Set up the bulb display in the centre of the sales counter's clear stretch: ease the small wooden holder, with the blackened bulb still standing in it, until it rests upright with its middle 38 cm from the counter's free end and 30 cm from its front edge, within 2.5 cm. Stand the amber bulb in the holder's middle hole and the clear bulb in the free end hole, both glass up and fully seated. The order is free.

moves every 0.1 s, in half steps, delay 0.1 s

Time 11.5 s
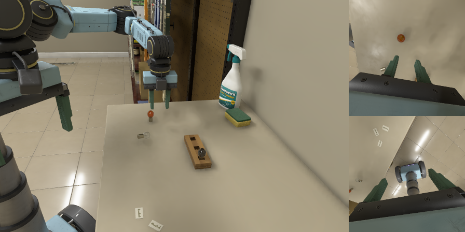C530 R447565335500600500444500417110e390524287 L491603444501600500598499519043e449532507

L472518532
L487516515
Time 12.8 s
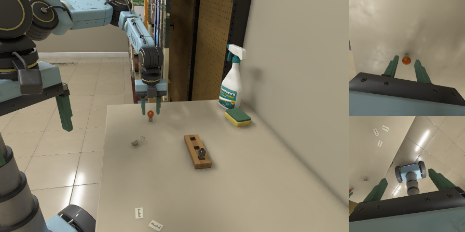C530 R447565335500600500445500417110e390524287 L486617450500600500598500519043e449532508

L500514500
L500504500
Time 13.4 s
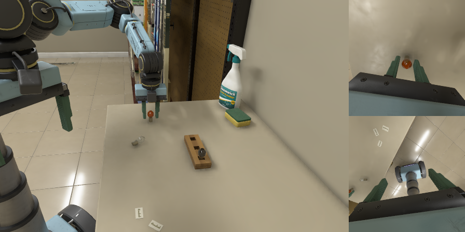C530 R447565335500600500444500417110e390524287 L486619450500600500598500519024e449533508

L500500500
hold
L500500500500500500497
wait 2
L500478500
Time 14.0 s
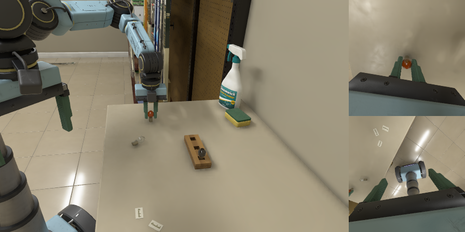C530 R447565335500600500444500417110e390524287 L486619450500600500598500519024e449533508

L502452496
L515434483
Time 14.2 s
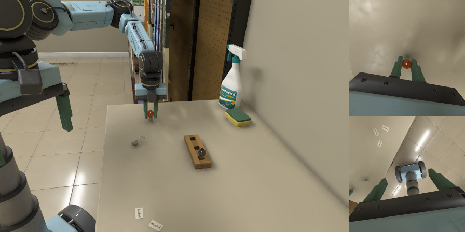C530 R447565335500600500444500417110e390524287 L486615450500600500598500519024e448531508

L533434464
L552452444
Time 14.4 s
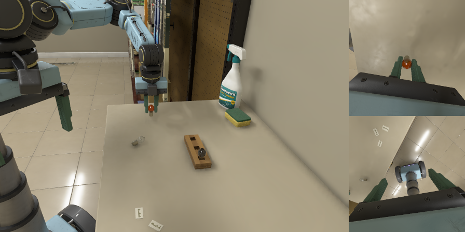C530 R447565335500600500444500417110e390524287 L488608448500600500598500519024e450533507

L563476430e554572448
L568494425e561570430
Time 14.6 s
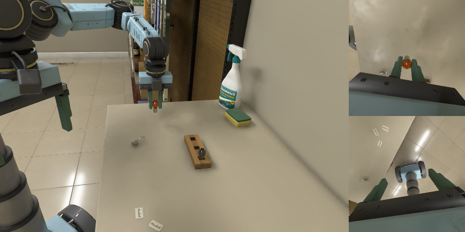C530 R447565335500600500445500417110e390524287 L494603441500600500598500519024e455541501

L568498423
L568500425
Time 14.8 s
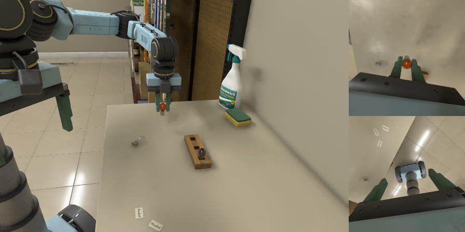C530 R447566335500600500445500417110e390524287 L501603433500600500598500519024e462548493

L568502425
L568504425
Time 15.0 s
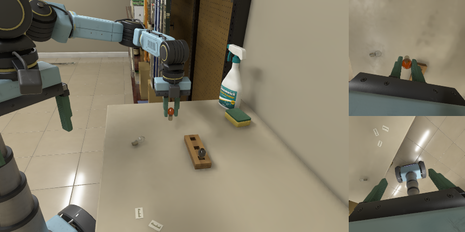C530 R447565335500600500444500417110e390524287 L509603425499600500598501520024e467553483

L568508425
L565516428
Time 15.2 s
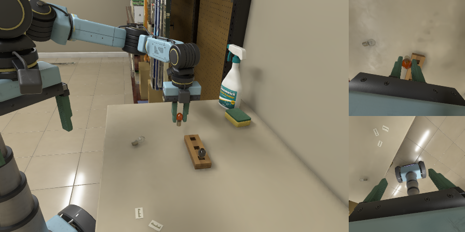C530 R447565335500600500444500417110e390524287 L516603416499600500598501519024e472555472

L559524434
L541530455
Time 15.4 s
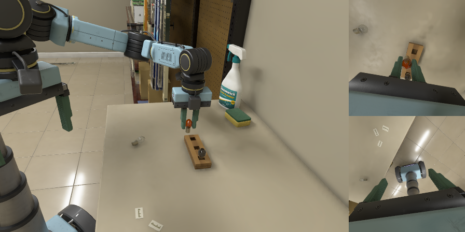C530 R447565335500600500445500417110e390524287 L523605409499600500598501519024e475557462

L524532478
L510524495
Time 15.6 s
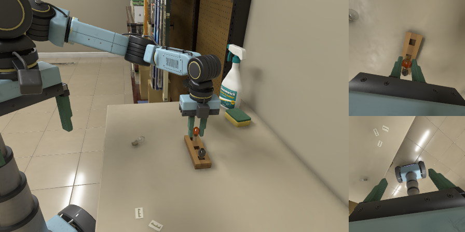C530 R447565335500600500445500417110e390524287 L527608404499600500598501520024e475558458

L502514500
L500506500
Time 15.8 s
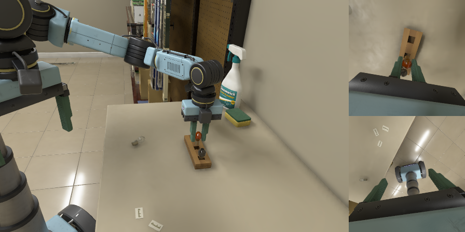C530 R447565335500600500445500417110e390524287 L527610404500600500598500519024e475559457

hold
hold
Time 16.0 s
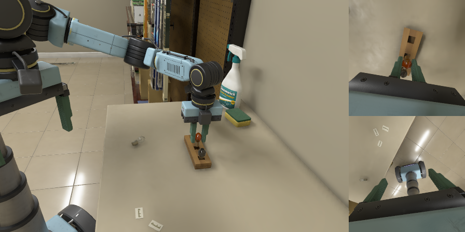C530 R447565335500600500444500417110e390524287 L527611404500600500598500520024e475559457

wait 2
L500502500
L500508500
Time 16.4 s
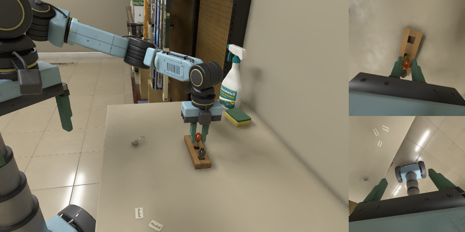C530 R447565335500600500444500417110e390524287 L527611404500600500598500520024e475559457

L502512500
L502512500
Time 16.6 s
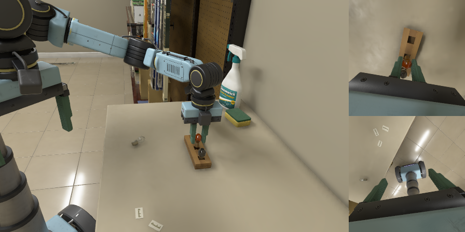C530 R447565335500600500444500417110e390524287 L527612404500600500598500520024e475559457

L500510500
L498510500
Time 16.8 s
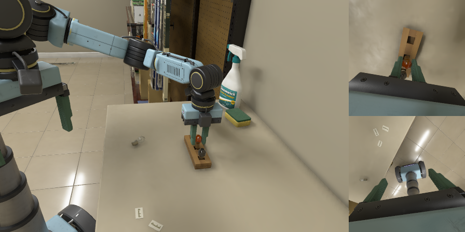C530 R447565335500600500445500417110e390524287 L527613404500600500598500520024e475560457

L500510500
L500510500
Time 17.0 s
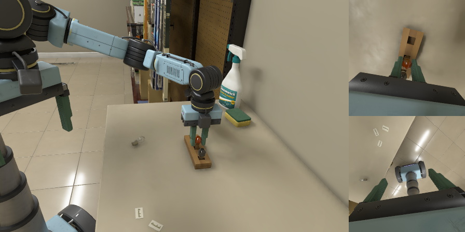C530 R447565335500600500445500417110e390524287 L527614404500600500598500520024e475560457

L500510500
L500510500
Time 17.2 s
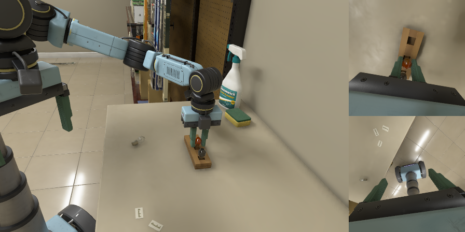C530 R447565335500600500445500417110e390524287 L527616404500600500598500520024e475561457

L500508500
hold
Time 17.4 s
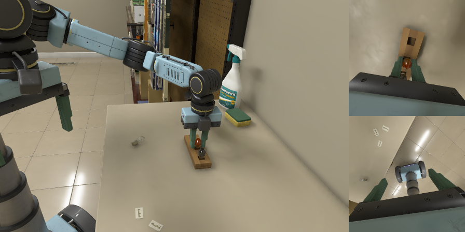C530 R447565335500600500445500417110e390524287 L527616404500600500598500520024e475561457

hold
L500502500500500500519
hold
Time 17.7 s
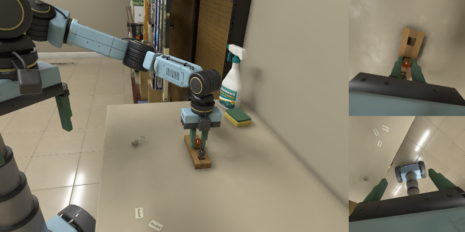C530 R447565335500600500445500417110e390524287 L527616404500600500598500520024e475561457

hold
hold
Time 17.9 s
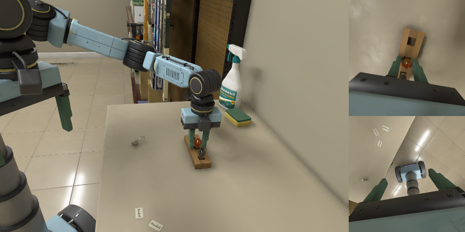C530 R447565335500600500445500417110e390524287 L527617404500600500598500520043e475561457

hold
hold
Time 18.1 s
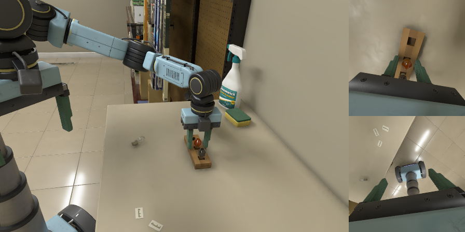C530 R447565335500600500444500417110e390524287 L527617404500600500598500520043e475561457

L500476500
L496452500500502500500
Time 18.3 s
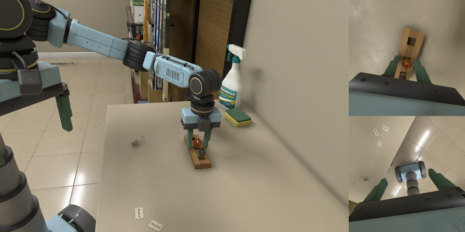C530 R447565335500600500445500417110e390524287 L527616404500600500598500520043e475560457

L482440505496510500500
L463444511492520499500
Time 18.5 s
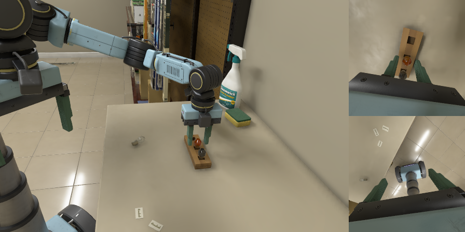C530 R447565335500600500445500417110e390524287 L526610404500600500598500518043e475558460

L447458516488534499500
L437476516484546501500e481484573
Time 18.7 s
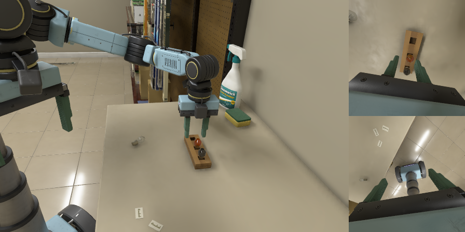C530 R447565335500600500445500417110e390524287 L522604405501600496600499509043e473557467

L433490515482550503500e477486571
L429498517482550505500
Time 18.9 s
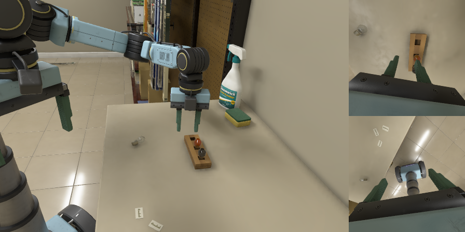C530 R447565335500600500444500417110e390524287 L515602407499599490600500491043e471555475

L428500519483550507500
L428500519483550507500
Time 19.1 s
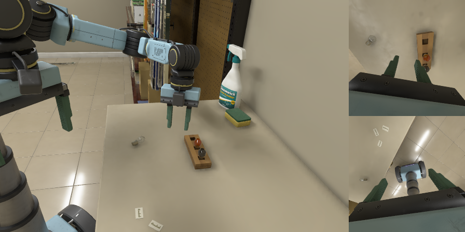C530 R447565335500600500444500417110e390524287 L507602409495599484596500472043e468554481

L427502517483552509500
L426504519483552511500
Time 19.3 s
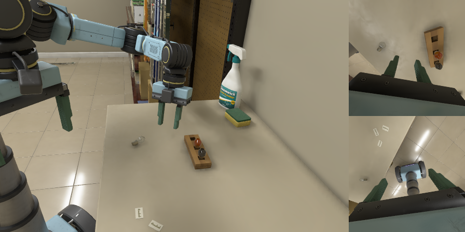C530 R447565335500600500445500417110e390524287 L499602411490597480589500454043e465553487

L428506519485550511500
L430512519487548511500
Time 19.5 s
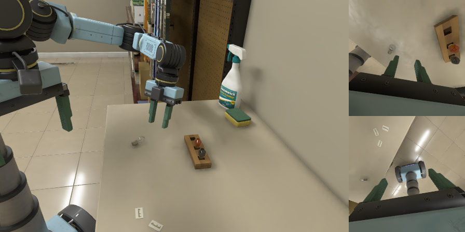C530 R447565335500600500444500417110e390524287 L491603413482596477578500438043e463552491

L447518516491536509500
L465522512495520508500
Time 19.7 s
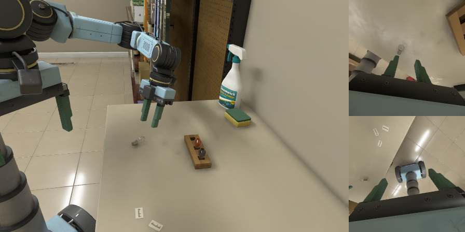C530 R447565335500600500444500417110e390524287 L484604415474594476567499425043e461551493

L484520505498510504500
L496512502
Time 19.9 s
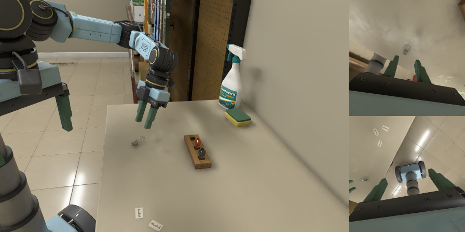C530 R447565335500600500444500417110e390524287 L481607416471593477562500422043e460551494

L500506500
hold
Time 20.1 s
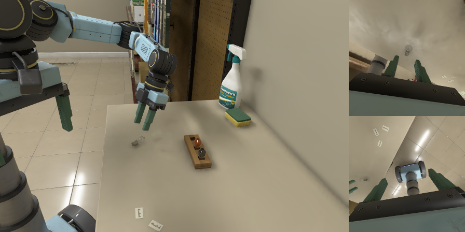C530 R447565335500600500445500417110e390524287 L481607416471593477561500421043e460551494

hold
hold
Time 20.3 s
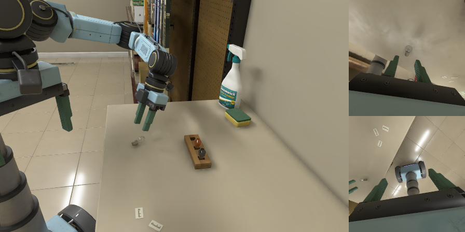C530 R447565335500600500445500417110e390524287 L481608416471593477562500421043e460552494

hold
L500516498
L498536496
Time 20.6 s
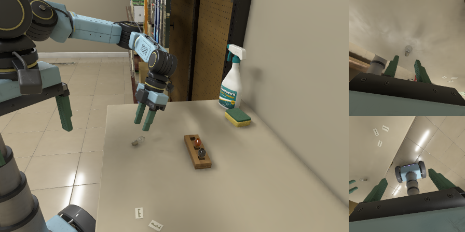C530 R447565335500600500445500417110e390524287 L481609416471593477562500421043e460552493

L496546496
L496546496
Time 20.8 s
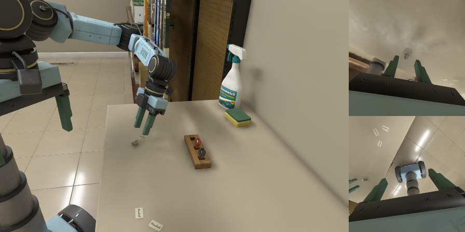C530 R447565335500600500445500417110e390524287 L480614415471593477562500421043e460554493

L496542498
L496534498
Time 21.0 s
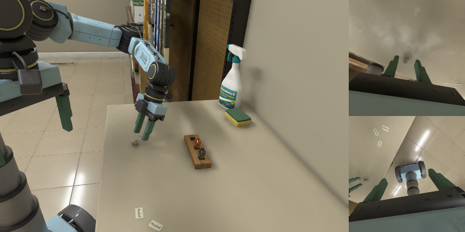C530 R447565335500600500445500417110e390524287 L480619415471593477561500421043e460556492

L498522498
L500512498
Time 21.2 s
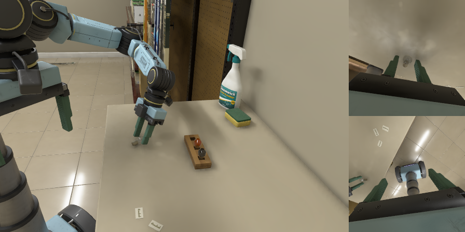C530 R447565335500600500445500417110e390524287 L480621415471593477562500421043e460557492

L500504500
hold
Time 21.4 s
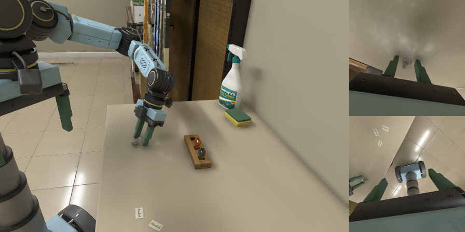C530 R447565335500600500445500417110e390524287 L480622414471593477562500421043e460557491

L500500502500500500478
L500500500
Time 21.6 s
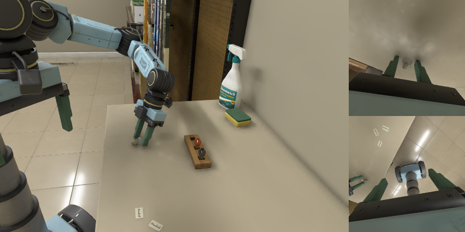C530 R447565335500600500444500417110e390524287 L480622415471593477562500421039e460557492

hold
hold
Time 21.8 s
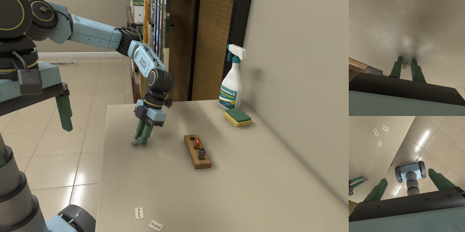C530 R447565335500600500444500417110e390524287 L480622415471593477562500421024e460557491

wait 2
L500478500
L500454500502504498500
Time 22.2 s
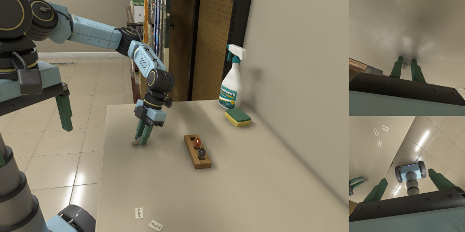C530 R447565335500600500444500417110e390524287 L480622415471593477562500421024e460557492

L506446504509516487500
L510450507518528475500
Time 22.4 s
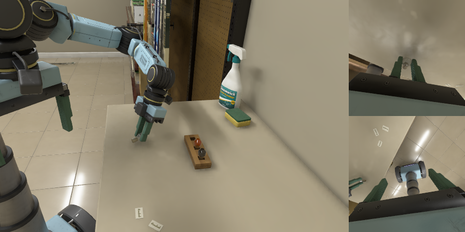C530 R447565335500600500444500417110e390524287 L480616415472594479559500420024e461555492

L518452507520534467500
L526454506519536463500
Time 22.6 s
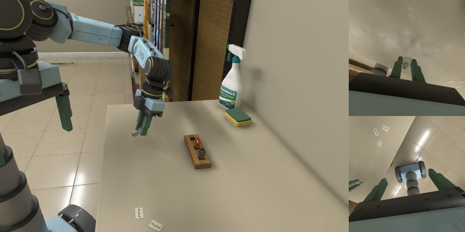C530 R447565335500600500445500417110e390524287 L481610416480597489550500413024e463554490

L534458506517536461500
L542464505515536461500
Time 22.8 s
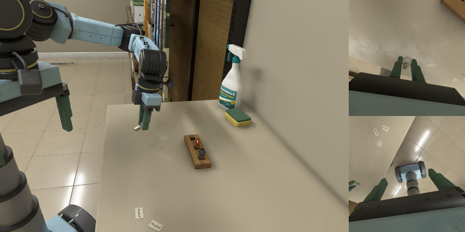C530 R447565335500600500445500417110e390524287 L484605416494600497537500407024e464553488

L552472504511536461500
L558480504507536460500
